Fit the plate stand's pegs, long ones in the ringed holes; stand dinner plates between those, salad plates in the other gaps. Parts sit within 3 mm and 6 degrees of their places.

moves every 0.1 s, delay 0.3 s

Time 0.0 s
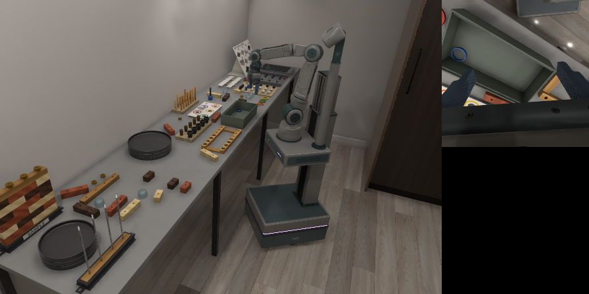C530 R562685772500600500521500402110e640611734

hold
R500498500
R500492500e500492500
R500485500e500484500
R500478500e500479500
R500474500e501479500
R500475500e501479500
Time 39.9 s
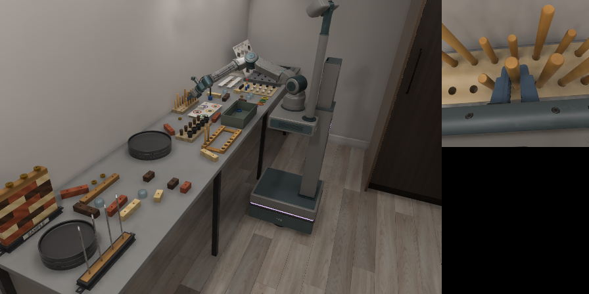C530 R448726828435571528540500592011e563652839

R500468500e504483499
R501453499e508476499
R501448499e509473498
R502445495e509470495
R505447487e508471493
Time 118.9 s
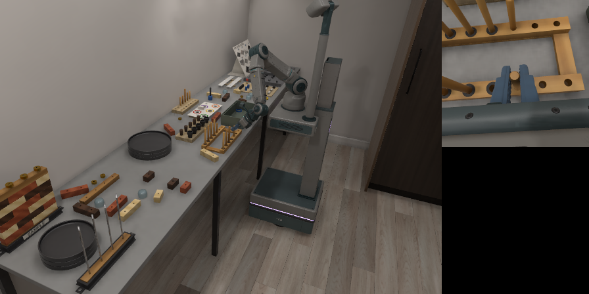C530 R527725707435571528540500591011e563617749

hold
hold
hold
hold
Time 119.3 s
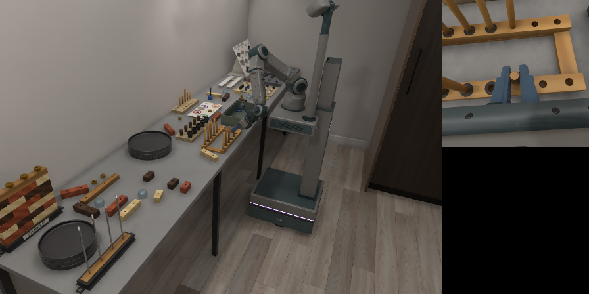C530 R527726708435571529540500591011e562618748

hold
R500500500500500500511
hold
hold
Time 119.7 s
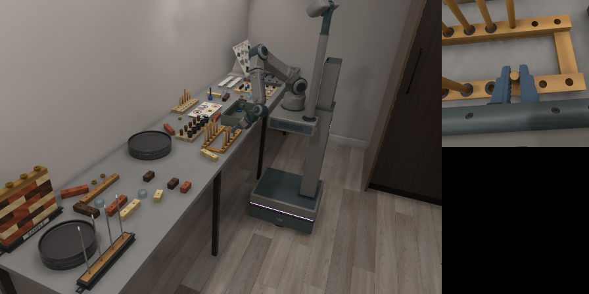C530 R527726708435571528541500591011e562618748

hold
R500498500
R504489499
R508476497
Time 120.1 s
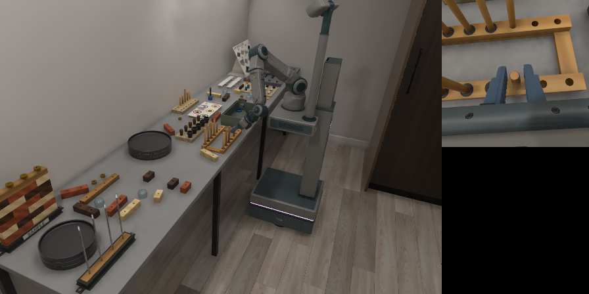C530 R527726708435571529540500591022e562618748

R513462496
R514454497
R505456508
R491464522e518474529
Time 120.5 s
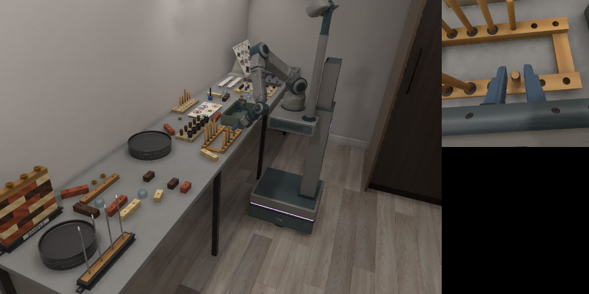C530 R529719707435571528540500591022e567611750

R478479535e510481533
R470492541e504488531
R467499543e501492529
R466501543e501495527
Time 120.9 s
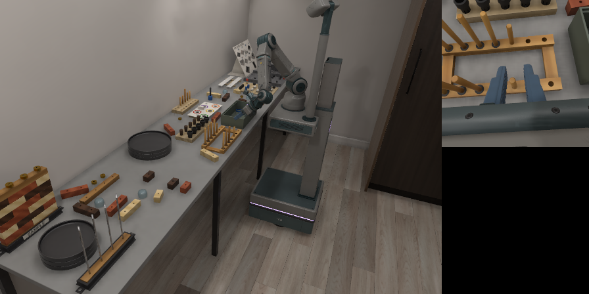C530 R529703712435571528540500591022e575600761

R466501543e501496526
R467501543e501497525
R467501544e500498524
R467500543e499500523
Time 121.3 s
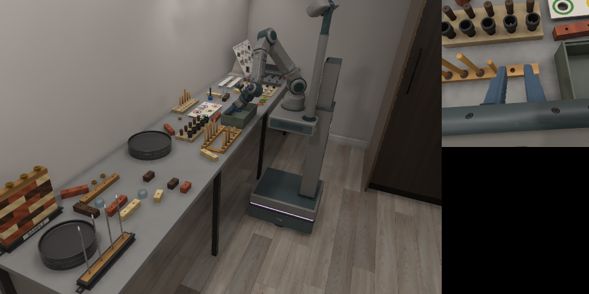C530 R516702730435571528541500591022e576597773

R466500543
R466501543
R466500543
R467500543
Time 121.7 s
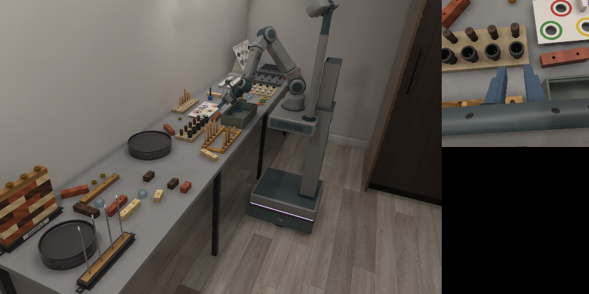C530 R502702749436571528540500591022e576597783

R467500543
R467501543
R467501542e493510522
R467501543e492512522
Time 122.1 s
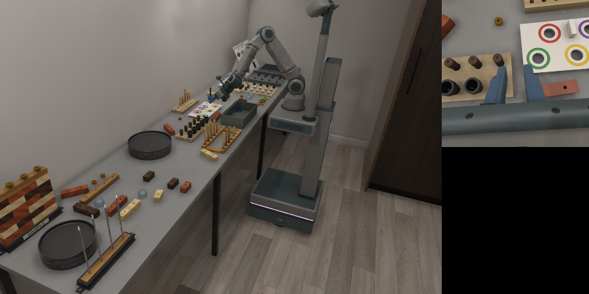C530 R489703768436571528540500591022e575599791

R466500543e491512520
R466500543e491513519
R467500543
R467501543
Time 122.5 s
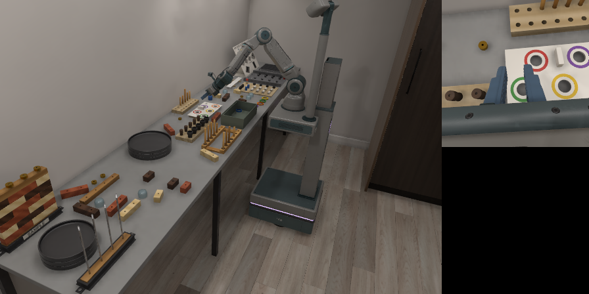C530 R475703786435571528540500591022e572604800

R467500543
R467500543
R467500543
R468500541e488526522
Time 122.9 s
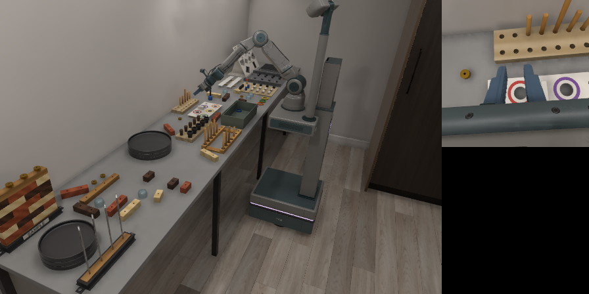C530 R461703805435571528540500591022e568610807

R473500535
R480501527
R489500514
R496499505
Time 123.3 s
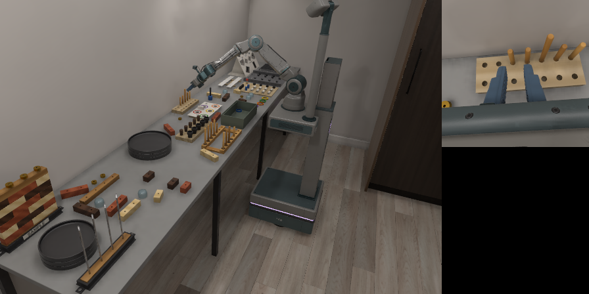C530 R448704823435571528540500591022e563621816

R499499501
hold
hold
R497507501
